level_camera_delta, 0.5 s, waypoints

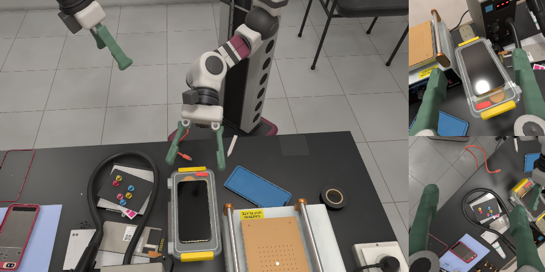R -195 453 575, 30 95 3, 58 -16 -80, 100. L -18 587 383, -13 42 -90, -99 -1 14, 93. Camera 755, 0 79 61, 100 0 0

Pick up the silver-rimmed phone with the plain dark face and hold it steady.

R495612570518553444494 L495519459528479497497
